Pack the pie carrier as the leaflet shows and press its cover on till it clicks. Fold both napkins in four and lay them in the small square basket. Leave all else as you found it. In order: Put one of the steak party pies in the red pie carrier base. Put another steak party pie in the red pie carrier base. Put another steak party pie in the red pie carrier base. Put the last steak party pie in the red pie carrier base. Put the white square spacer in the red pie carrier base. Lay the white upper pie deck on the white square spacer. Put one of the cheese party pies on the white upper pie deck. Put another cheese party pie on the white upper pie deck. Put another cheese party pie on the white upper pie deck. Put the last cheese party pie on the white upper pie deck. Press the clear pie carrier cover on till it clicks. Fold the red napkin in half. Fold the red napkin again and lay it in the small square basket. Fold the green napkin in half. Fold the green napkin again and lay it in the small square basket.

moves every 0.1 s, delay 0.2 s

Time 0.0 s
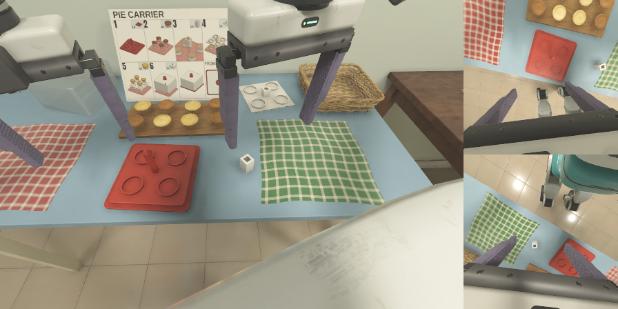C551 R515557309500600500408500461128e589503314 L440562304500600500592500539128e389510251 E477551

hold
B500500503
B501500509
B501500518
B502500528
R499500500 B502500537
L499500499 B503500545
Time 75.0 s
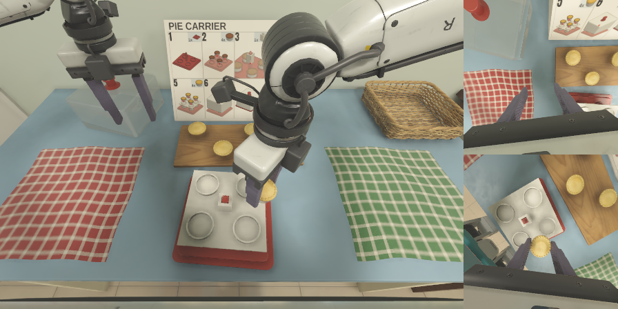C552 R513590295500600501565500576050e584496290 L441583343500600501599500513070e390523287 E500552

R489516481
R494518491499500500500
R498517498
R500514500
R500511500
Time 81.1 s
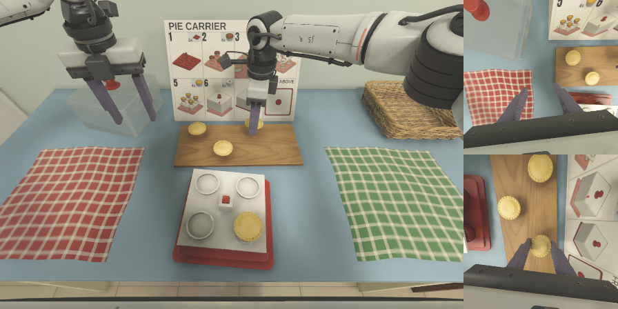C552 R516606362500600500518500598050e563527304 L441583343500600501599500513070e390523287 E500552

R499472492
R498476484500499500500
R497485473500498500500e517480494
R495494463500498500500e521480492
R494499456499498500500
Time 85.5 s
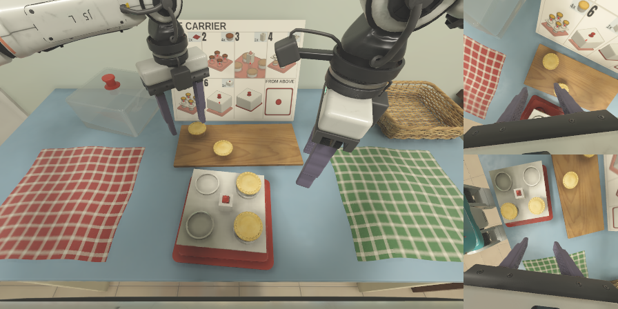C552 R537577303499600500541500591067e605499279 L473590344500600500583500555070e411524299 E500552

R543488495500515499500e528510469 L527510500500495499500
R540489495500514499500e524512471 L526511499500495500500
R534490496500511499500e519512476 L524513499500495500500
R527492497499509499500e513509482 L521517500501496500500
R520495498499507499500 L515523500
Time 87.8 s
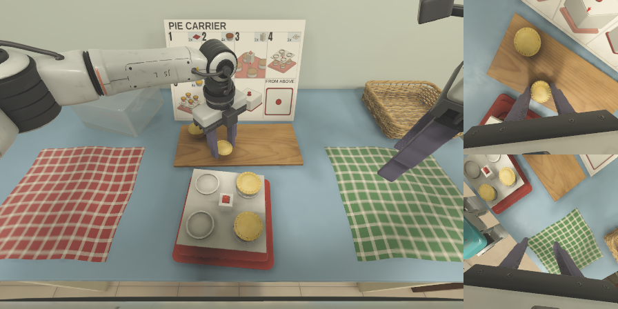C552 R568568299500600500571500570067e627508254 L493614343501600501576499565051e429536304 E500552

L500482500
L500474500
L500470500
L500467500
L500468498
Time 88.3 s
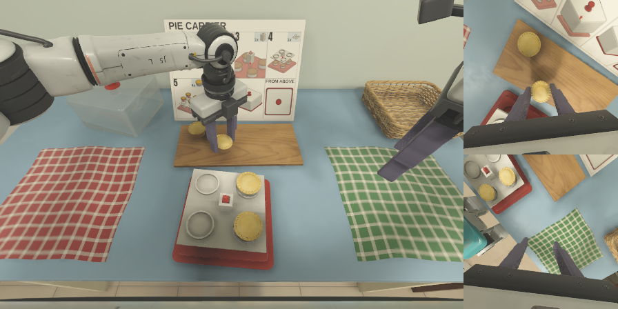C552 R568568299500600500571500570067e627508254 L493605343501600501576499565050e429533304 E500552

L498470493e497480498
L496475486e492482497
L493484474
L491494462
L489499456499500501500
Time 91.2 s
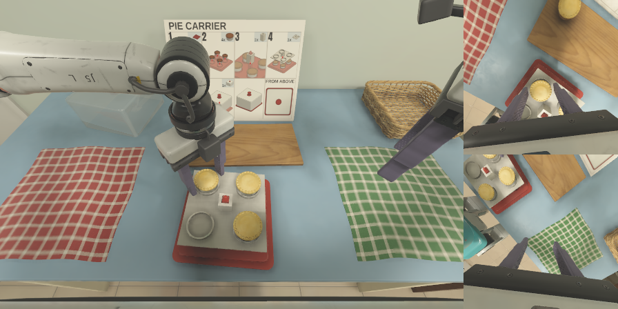C552 R568568299500600500571500570067e627508254 L485600309500600500576500565067e411527299 E500552

L499472507500499500500
L497481514500494500500e500489498
L495493520500489500500e501494499
L493501529500486500500e501499500
L491505535500484500500
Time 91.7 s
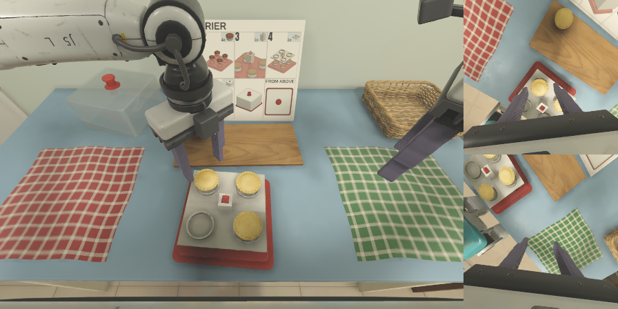C552 R568568299500600500571500570067e627508254 L484588312500600500573500568067e410521298 E500552

L491506537500483500500
L491506538500483501500
L491506538501483501500
L491506538501483500500
L491506537501483500500
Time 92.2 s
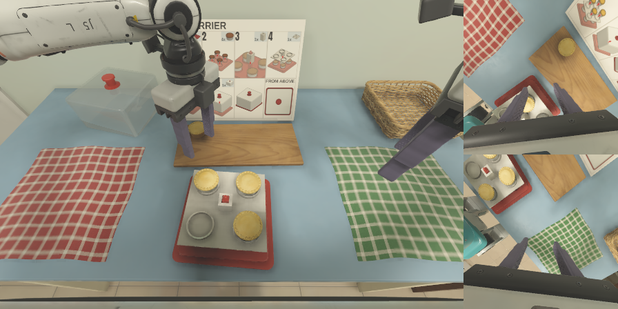C552 R568568299500600500571500570067e627508254 L480590330500600499550501587067e412522299 E500552

L491507537501483500500
L491507538501484500500
L491506536501484500500
L493506528501485500500
L496508520501487500500
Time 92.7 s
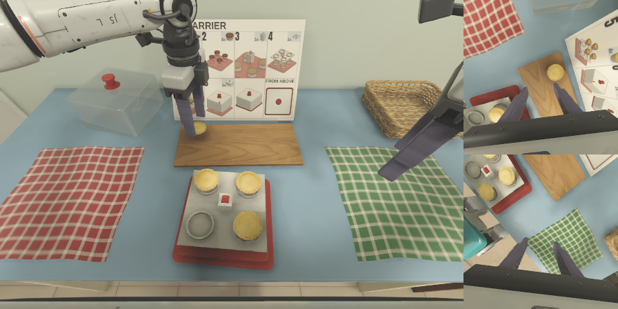C552 R568568299500600500571500570067e627508254 L475593351500600499520501598067e419525302 E500552

L497512516501492500500
L497517514501497500500
L498522509501499500500
L499525505
L500526502
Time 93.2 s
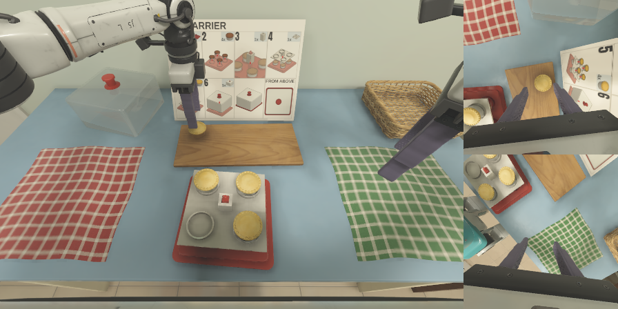C552 R568568299500600500571500570067e627508254 L472599362500600499501501600067e426529304 E500552

L500524501
L500520500
L500515499
L500508500
hold
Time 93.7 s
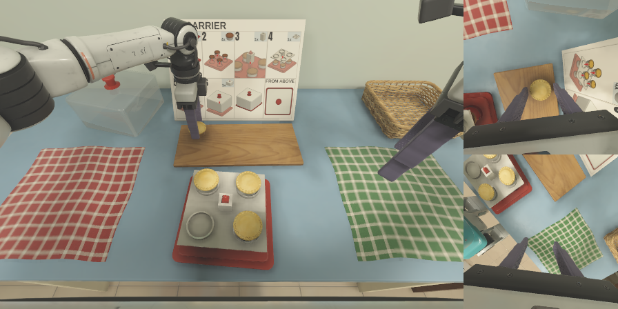C552 R568568299500600500571500570067e627508254 L472612364500600500500500600067e427536304 E500552

hold
hold
L500500500500500500482
hold
hold
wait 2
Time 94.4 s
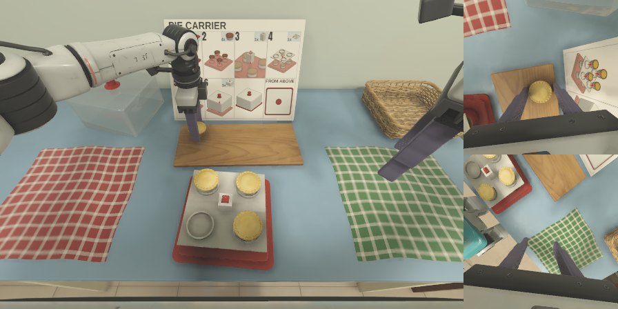C552 R568568299500600500571500570067e627508254 L472614364500600500500500600067e427537304 E500552

hold
hold
hold
L500490500
L500480500
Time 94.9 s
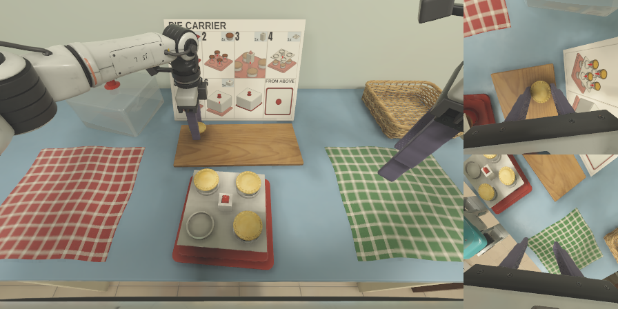C552 R568568299500600500571500570067e627508254 L472614364500600500500500600050e427537304 E500552

L500471500
L500468500
L500466500
L500467498
L501470491
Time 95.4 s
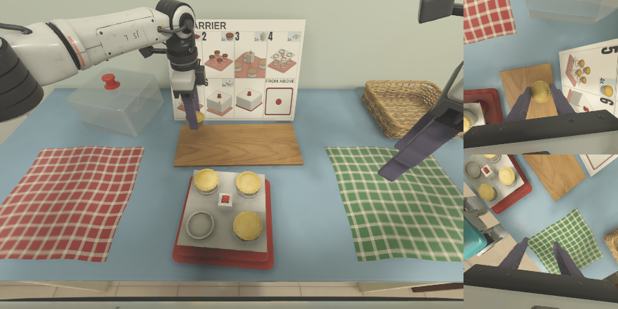C552 R568568299500600500571500570067e627508254 L472601364500600500500500600050e426531304 E500552

L501475482
L500485469e476485493
L501494458e469490490
L501499452e470495490
L501500449
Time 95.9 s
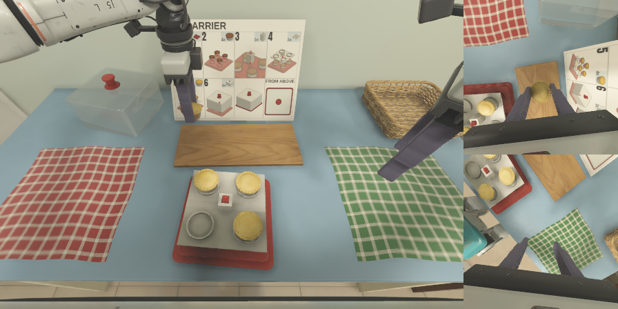C552 R568568299500600500571500570067e627508254 L472589353500600500500500600050e420523302 E500552

L501500448
L501500448499500500500
L502500448
L502500449
L503499450499499500500e490494493
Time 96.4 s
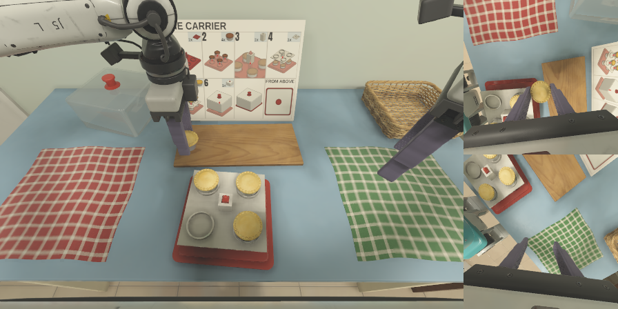C552 R568568299500600500571500570067e628508254 L473589326500600501500499600050e405521296 E500552

L505499453499496500500e496494496
L506500462499490500500e501495499
L508501471499485500500e504494501
L509501477499482500500
L509500480499481500500
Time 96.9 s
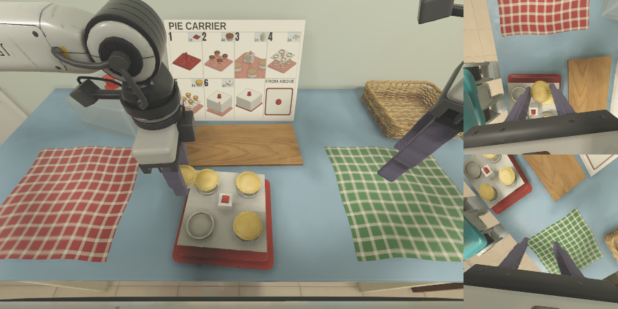C552 R568568299500600500571500570067e627508254 L475589302500600501490499599050e400518293 E500552

L509500482499482499500
L509500483499482499500
L508501485499482500500
L508501486500482500500
L507502488500483500500
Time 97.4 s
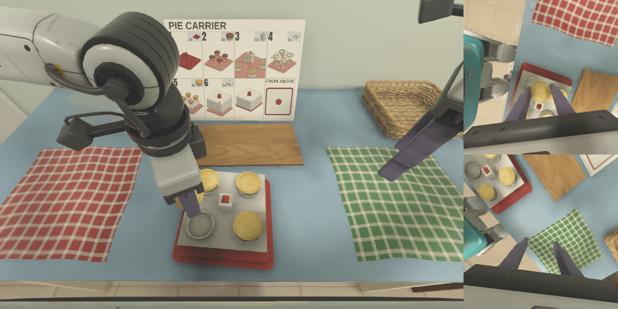C552 R568568299500600500571500570067e627508254 L480589291500600500457500590050e404515294 E500552

L506504490500485500500
L504512492500490500500
L504519493
L503520495499499500500
L501517498
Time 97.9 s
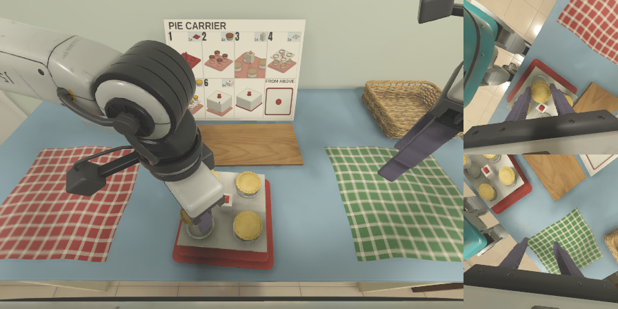C552 R568568299500600500571500570067e627508254 L483593286499600500435499576050e409514296 E500552

L500514500
L500512500e501502501
L500507500e501501501
hold
hold
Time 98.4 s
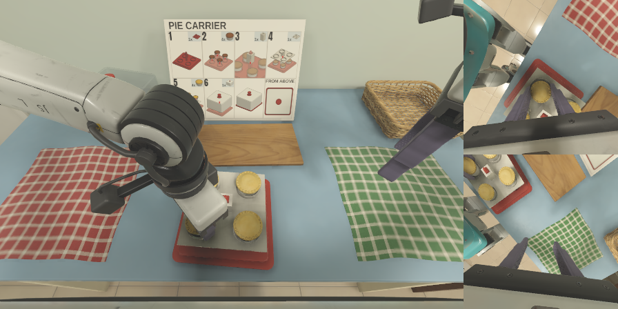C552 R568568299500600500571500570067e627508254 L483601285499600499435500576050e411518298 E500552

hold
L500500500500500500518
hold
hold
hold
hold
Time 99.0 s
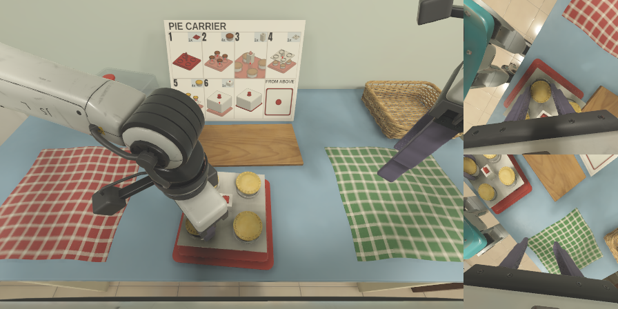C552 R568568299500600500571500570067e627508254 L483602285499600500435500576062e411519298 E500552

hold
L500491500
L500481500
L500472500
L499467501
L494468507501499500500
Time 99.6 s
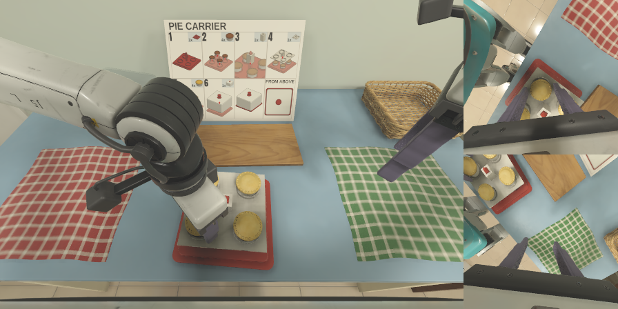C552 R568568299500600500571500570067e627508254 L483597285500600500435500576068e410517297 E500552

L488473514501497499500
L480482523502494498500
L473490531504491498500
L469494536505489498500e468503479
L467495537504489498500e469504478
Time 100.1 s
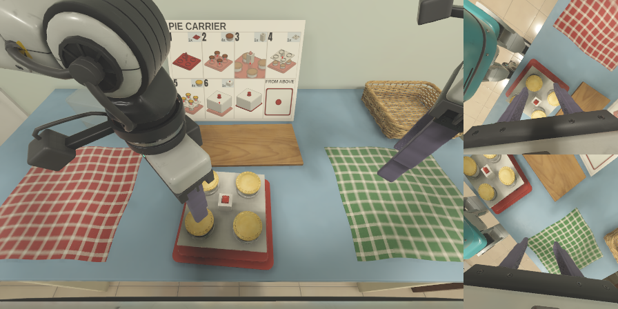C552 R568568299500600500571500570067e627508254 L478582291501600502431500573068e402511292 E500552

L467494537504489498500
L467494537505490498500
L467495538505490499500
L467495538505490499500
L468495537505489498500
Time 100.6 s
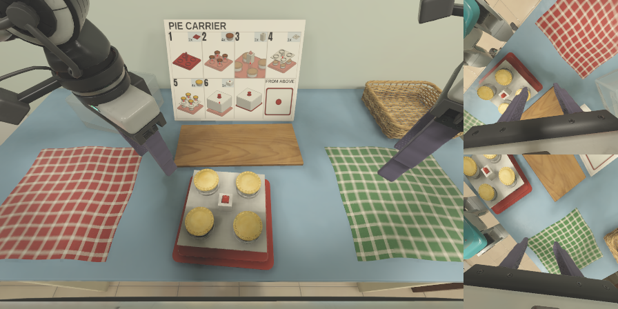C552 R568568299500600500571500570067e628508254 L461579311505599511418498557068e386515280 E500552

L467495537505489498500
L467494537504490498500
L467494538504490498500e493502492
L468494538505489498500e495501494
L468494538506489498500e497501496
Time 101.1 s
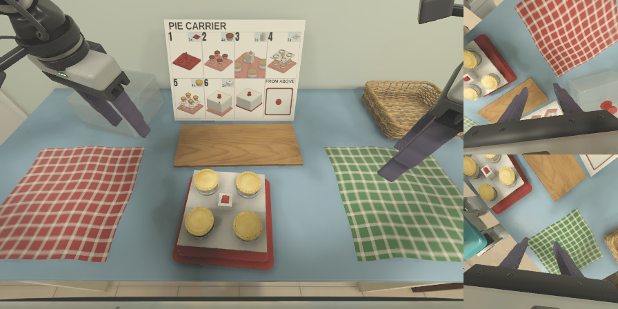C552 R568568299500600500571500570067e628508254 L443576331506598519408498540068e379518274 E500552

L469496539506489498500
L469496540506488498500
L472497541505491498500
L474497542504496499497
L475498544504498500500
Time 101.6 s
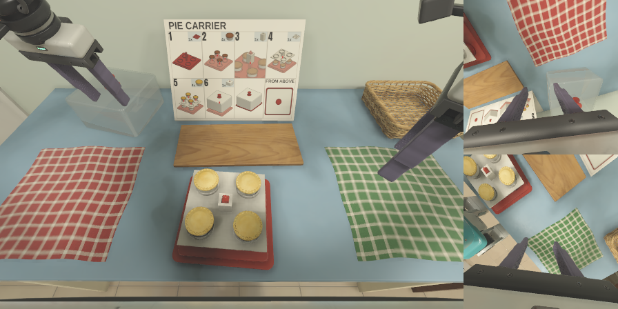C552 R568568299500600500571500570067e627508254 L425573353506595529402500520068e378519273 E500552

L476499545504497500496
L478500545504497500500
L480500543504497500500
L483500539504498500500
L486500534504498501500
